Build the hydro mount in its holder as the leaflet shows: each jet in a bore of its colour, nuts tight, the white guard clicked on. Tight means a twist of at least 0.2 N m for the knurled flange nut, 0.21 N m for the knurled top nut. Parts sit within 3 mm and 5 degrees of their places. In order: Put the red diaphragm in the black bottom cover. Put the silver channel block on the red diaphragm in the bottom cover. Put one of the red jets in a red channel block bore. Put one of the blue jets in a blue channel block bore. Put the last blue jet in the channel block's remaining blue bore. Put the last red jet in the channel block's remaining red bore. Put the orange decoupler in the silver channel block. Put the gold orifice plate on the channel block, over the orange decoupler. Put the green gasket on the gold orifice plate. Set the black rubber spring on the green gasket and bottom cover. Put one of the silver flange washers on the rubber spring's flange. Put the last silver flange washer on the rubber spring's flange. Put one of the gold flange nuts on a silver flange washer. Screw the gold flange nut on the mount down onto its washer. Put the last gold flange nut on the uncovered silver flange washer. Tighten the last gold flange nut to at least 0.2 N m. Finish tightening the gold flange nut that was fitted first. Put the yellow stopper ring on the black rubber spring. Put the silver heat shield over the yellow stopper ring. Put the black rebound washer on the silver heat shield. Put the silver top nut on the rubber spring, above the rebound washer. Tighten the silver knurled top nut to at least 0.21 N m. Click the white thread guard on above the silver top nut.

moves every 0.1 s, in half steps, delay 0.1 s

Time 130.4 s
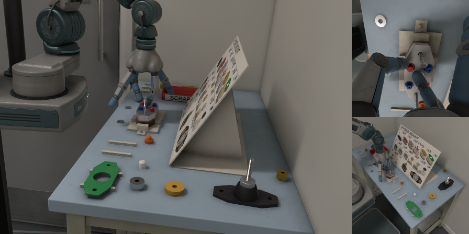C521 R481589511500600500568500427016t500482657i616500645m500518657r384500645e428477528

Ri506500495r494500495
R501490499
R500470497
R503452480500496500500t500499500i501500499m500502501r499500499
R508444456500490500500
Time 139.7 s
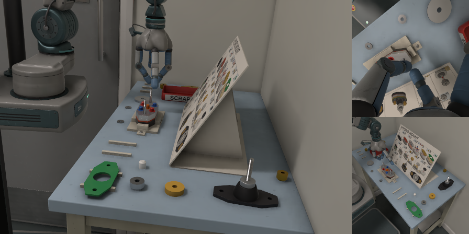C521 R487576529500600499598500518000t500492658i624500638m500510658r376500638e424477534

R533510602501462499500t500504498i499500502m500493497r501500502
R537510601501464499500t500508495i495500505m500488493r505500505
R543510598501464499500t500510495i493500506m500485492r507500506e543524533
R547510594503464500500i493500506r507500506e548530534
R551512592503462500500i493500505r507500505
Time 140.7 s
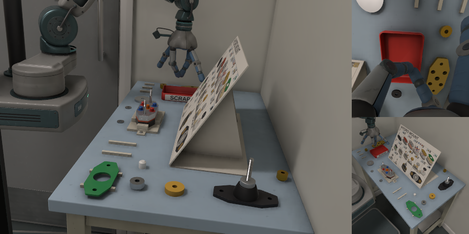C521 R512584578499600499566501575000t500494657i609500650m500508658r391500650e453493553

R570530563503470497500i496500502r504500502
R559524549503476497500
R545518534501482499500i497500501r503500501
R525510517501490499500i496500502r504500502
Ri495500502r505500502
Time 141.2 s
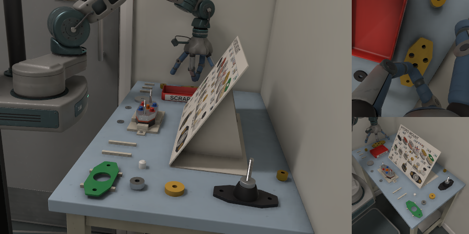C521 R526591592499600499547501588000t500494657i602500653m500508658r398500654e467504559

Ri495500502r505500502
hold
hold
R500520500
R500538500
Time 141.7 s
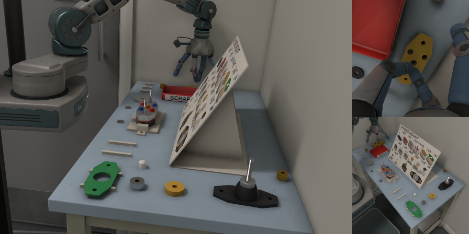C521 R527591592500600500547500588000t500494657i597500656m500508658r403500656e467504559

R501544499
R501536499e506520506
R500520500
hold
hold
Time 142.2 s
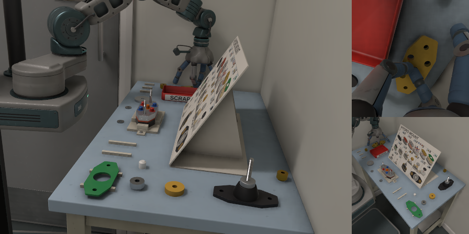C521 R527598592500600500547500588000t500495657i597500656m500508658r403500656e468507560

R508510500t500512493i502500500m500480488r498500500
R520510497t500514491i501500500m500477485r499500500
R530508496
R533508496i499500500
R533508496
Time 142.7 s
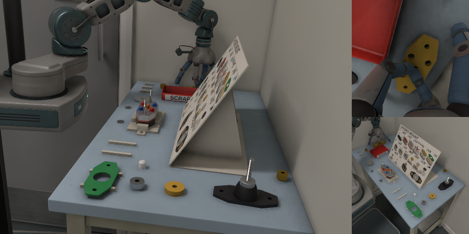C521 R531599592500600500547500588000t500495656i598500656m500508658r402500656e472510560

R533508493
R527508488
R521508482
R516508473r501500500
R513508468
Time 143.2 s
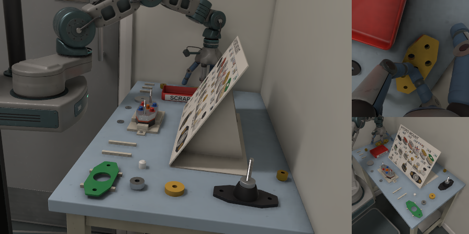C521 R537599590500600500547500588000t500496656i597500656m500508658r402500656e476512558

R512508466
R510508470
R507508479
hold
R500508494
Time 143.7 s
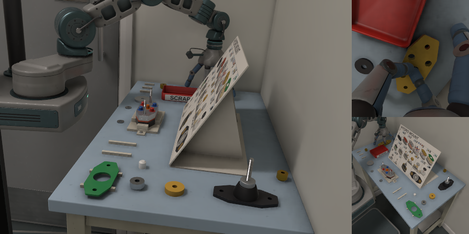C521 R539599584500600500547500588000t500496656i597500656m500508658r403500656e477511555

hold
hold
R500490497
R500474497500496500500r499500500
R501466501500488500500t500503496i507500497m500488491r492500496
R500472503500480500500t500485500i515500492m500510498r482500490
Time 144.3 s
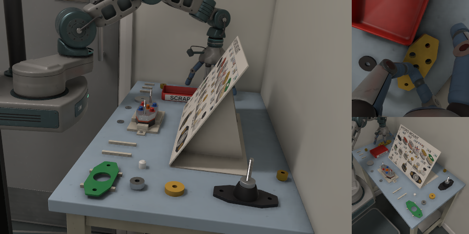C521 R539594584501600500543500590000t500494656i598500655m500508657r401500655e476509555

R503484506500472500500t500471502i520500488m500525500r480500488e500502503
R504490507500468500500t500476502m500526502r483500488
R503492509500468500500t500484501i512500491m500519502r488500491
R503492506500470500500i508500493r493500493
R503494506500476500500
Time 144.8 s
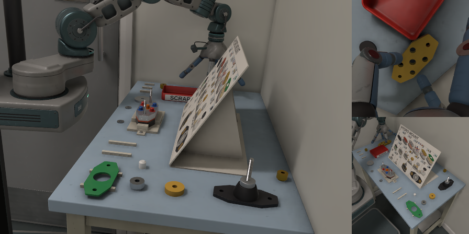C521 R540591585500600500518500598048t500466658i620500642m500533658r378500640e477509555

R503496503500482500500i504500496
R501498501500490500500i502500498
hold
hold
hold
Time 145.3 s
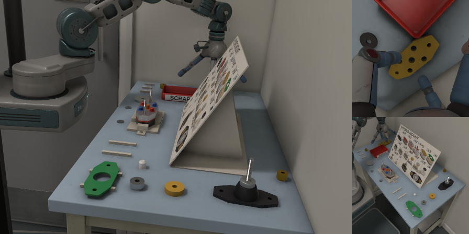C521 R540591586500600500509500600049t500466658i624500638m500534658r376500639e477508555

hold
R500518503500502500500
R499538504
R499544504
R499536501500502500500
R499520499
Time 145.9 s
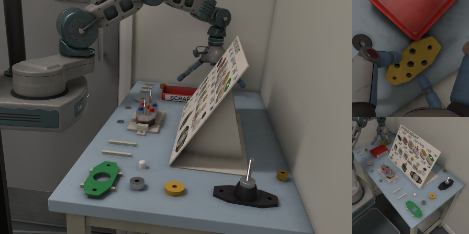C521 R540597587500600500510500600049t500466658i624500638m500534658r376500639e478511556

hold
R500502500
R500502500t500506498i498500501m500491497r501500500
Ri496500504r502500502
Ri495500505r504500503
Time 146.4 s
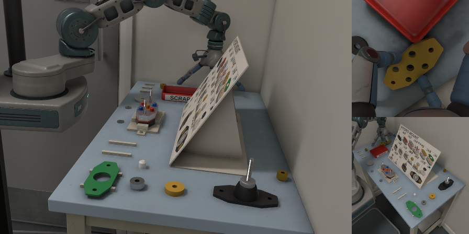C521 R540599587500600500511500599046t500467657i623500639m500532657r377500639e478512556

Rt500504499m500493498r506500505
R500502500t500503499i496500503m500494498r506500505
Rt500503499i498500501m500493498r506500505
Rt500504499i498500502m500492498r506500505
Rt500505499i494500504m500491497r505500504
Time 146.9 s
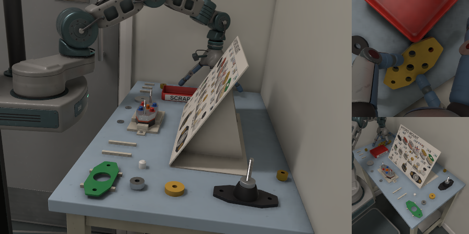C521 R540599587500600500511500599038t500471656i617500644m500528656r385500646e478512556

Rt500506498i493500505m500490496r503500502
Rt500507497i495500503m500489495r501500500
Rt500508497i495500503m500487495
R500500500i495500503m500486494r503500502
R500494500t500509496i495500503m500485493r507500504
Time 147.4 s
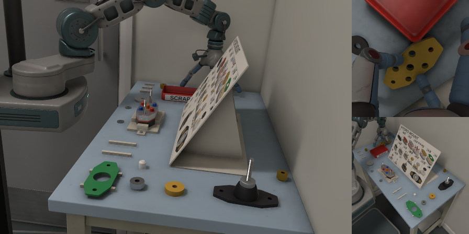C521 R540599587500600500511500599038t500471656i610500649m500528656r388500648e478512556

R500484500t500510496i495500503m500484493
R499472499t500511496i495500503m500483492r506500503
R500462497t500512495i496500503m500481491r505500503
R496452496i496500502m500480491r504500503
R492444494500504500500t500513494i496500502m500479490r504500502e482478496
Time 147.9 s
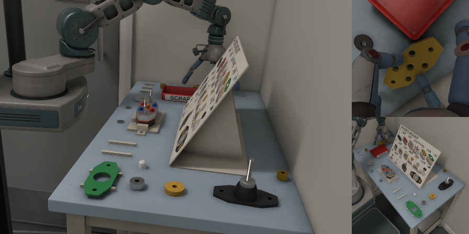C521 R540593586500600500511500599038t500471656i603500653m500528656r397500653e477510556

R476442484500512500500r504500502
R462442473500520500500i497500501
R451442461500528503500
R444440454500532503500
R441438448499536501500i499500501r502500501
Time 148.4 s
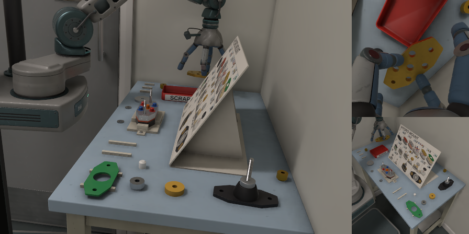C521 R530577579500600501530499595038t500471656i598500655m500528656r401500655e465496551

R437434444500538500500
R440432441500538500500
R443434439499538501500
R447450437497538503500
R451470436499538501500
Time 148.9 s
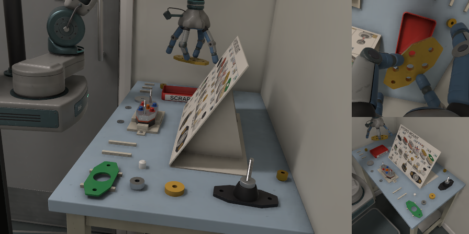C521 R515561563501600500560499580038t500471656i598500656m500528656r402500656e446483542

R454492433499538501500
R455510432499540501500
R458520432500540503500
R461520429500538503500
R465518425499538501500
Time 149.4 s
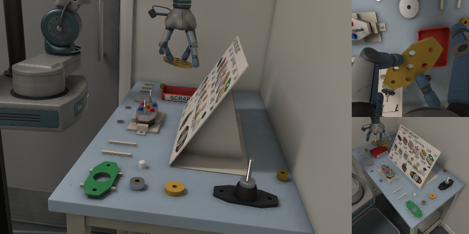C521 R503563545500600501585500553038t500471656i598500656m500528656r402500656e434479536

R468520425499538501500
R470520423500538500500
R474520422500538500500
R477518419499538501500
R481518418499538501500
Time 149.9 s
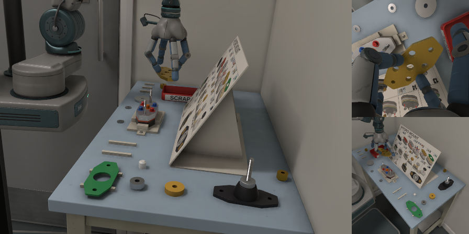C521 R496568525500600501598500521038t500471656i598500656m500528656r402500656e429477532

R484520418499538501500e500506483
R487518421500536500500
R489514435499528499500
R495510452497522500500
R497506475
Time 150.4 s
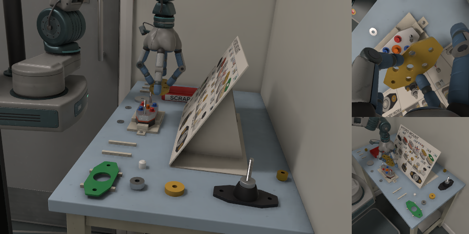C521 R493573507500600500600500492038t500471656i598500656m500528656r402500656e431477528

hold
R500498497500500500500
R500498500
hold
R490500501
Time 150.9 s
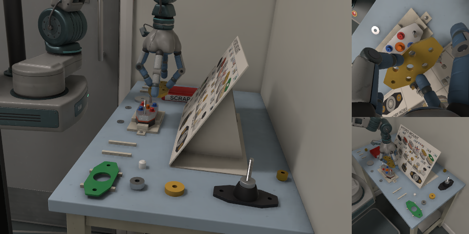C521 R493573505500600500600500491038t500471656i598500656m500528656r402500656e431477527

R473502498
R463506497
R463510497500502500500
R475514497
R487516498
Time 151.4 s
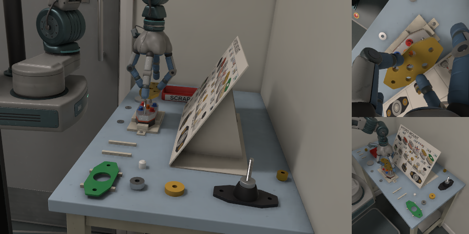C521 R486575505500600500600500490038t500471656i598500656m500528656r402500656e426477528

R497516500
R500516500
R500518500
R500518500
R500516500
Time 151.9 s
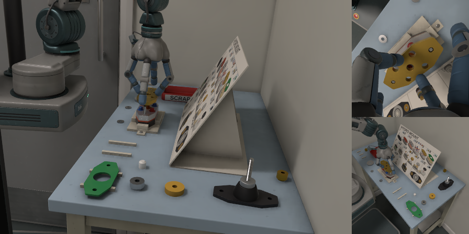C521 R485580505500600500600500490038t500471656i598500656m500528656r402500656e428477527

R500516500
R500512500
R500506500
hold
hold
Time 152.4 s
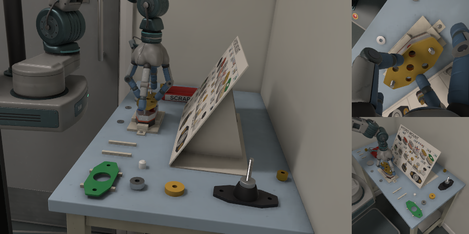C521 R485583505500600500600500490038t500471656i598500656m500528656r402500656e429477527

R500508500
R500518500
R500522500
R500520500
R499512499
hold
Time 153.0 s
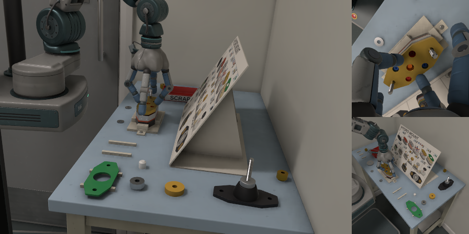C521 R485588505500600500600500490038t500471656i598500656m500528656r402500656e432478526

hold
R500500500
hold
Rt500512495i502500499m500481491r498500499
Rt500505498i513500493m500491496r487500493
Rt500497501i515500491m500502500r485500491
Rt500494502i522500484m500507502r481500488
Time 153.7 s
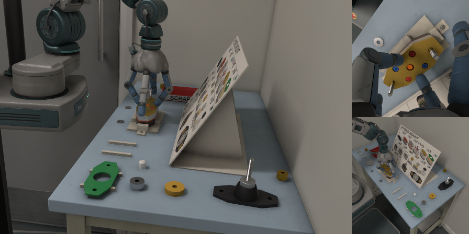C521 R485588505500600500600500490038t500471656i607500651m500528656r393500651e432478526

Rt500494502i517500487m500508502r484500488
Rt500494502i511500491r488500490
Ri505500496m500502501
Rt500500499
Rt500501500i501500499
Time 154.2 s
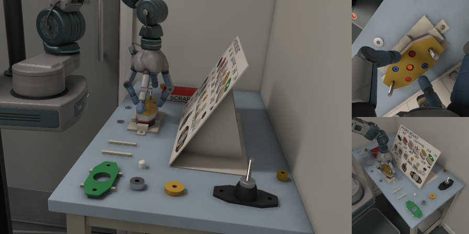C521 R485588505500600500600500490051t500465658i624500638m500535658r376500638e432478526

Rt500501500
Rm500500499
R500496500
R500480497
R499464490
R495458469
R489460446
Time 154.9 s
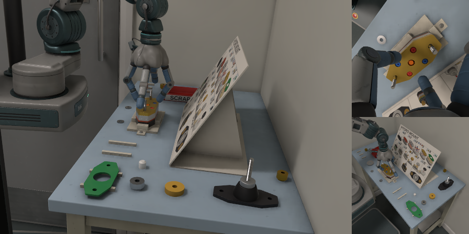C521 R484581502500600500600500490050t500465658i624500638m500534657r376500638e429477527

R485478419
R481496404
R480506394
R480508394
R479508395
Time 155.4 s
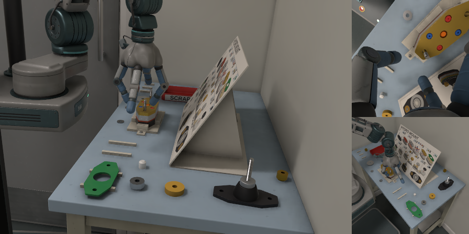C521 R480579478500600501600500490050t500465658i624500638m500534657r376500638e434477519

R479510395
R479512395
R480514394
R479518395
R480522397
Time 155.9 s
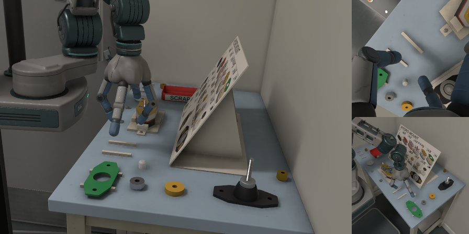C521 R474583450500600501600500490050t500465658i624500638m500534657r376500638e443481503

R480522397
R480522397
R480522399
R481520406
R485516425
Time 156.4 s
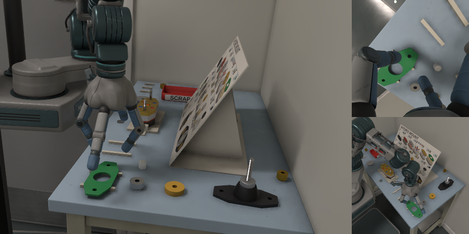C521 R469589423500600501600500490050t500465658i624500638m500534657r376500638e450488483

R489512446
R495506472
hold
hold
hold
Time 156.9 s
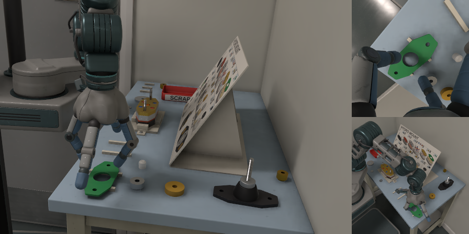C521 R468590416500600500600500490050t500465658i624500638m500534657r376500638e451491477

hold
R500520500
R500538500500498500500
R501544501
R501536501
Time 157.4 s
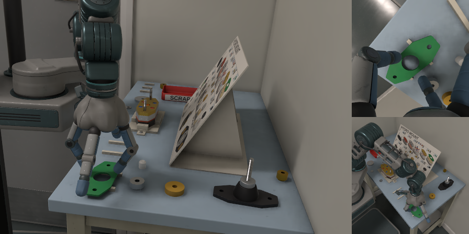C521 R468596416500600500600500491050t500465658i624500638m500534657r376500638e452493475

R500522500
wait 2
Rt500503499m500497499
Rt500506498i497500503m500492498r502500501
Ri496500504r503500503
R500500500i495500504r504500504
Ri495500504r506500505
